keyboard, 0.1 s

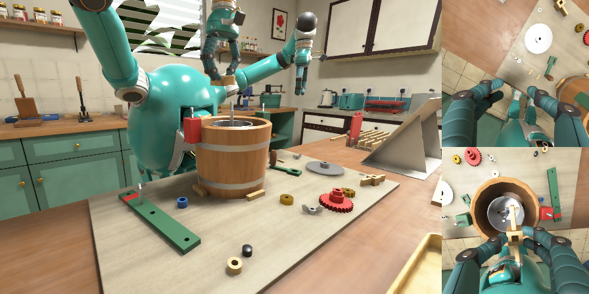R 3 -34 580, -2 100 -1, -83 -2 -55, 21, tips 0 -20 145, 12 18 146, -12 19 146. L 306 11 837, 0 100 -1, -43 0 -90, 38, tips 0 28 146, 12 -27 147, -12 -27 147. Base. Camera 296, 0 28 96, 100 0 0

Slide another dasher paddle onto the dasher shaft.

R> d1 f6 w4 x14
